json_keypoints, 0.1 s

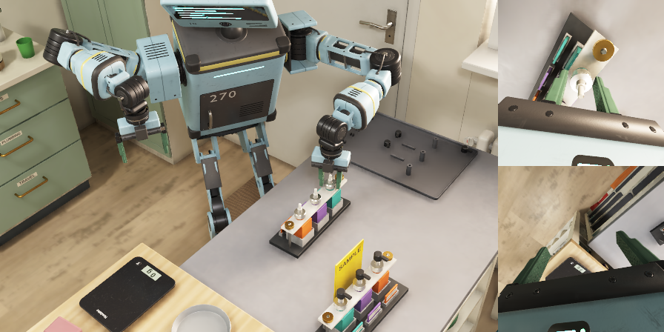R 402 -362 324, 0 0 -100, 0 100 0, 110. L 506 177 123, 0 0 -100, 59 81 0, 42. Base. Camera 1808 -424 1362, -75 20 -63, 30 95 -6
{"right": {"points": [402.2, -362.0, 443.9, 402.5, -427.0, 323.9, 402.5, -297.0, 323.8]}, "left": {"points": [506.0, 177.1, 242.6, 524.7, 201.9, 122.5, 487.9, 151.8, 122.6]}, "base": [0.0, 0.0, 0.000]}

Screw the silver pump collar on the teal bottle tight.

{"right": {"points": [402.3, -361.9, 444.1, 402.5, -427.0, 324.1, 402.6, -297.0, 324.1]}, "left": {"points": [505.9, 177.0, 243.6, 512.6, 210.3, 123.5, 499.9, 143.4, 123.6]}}
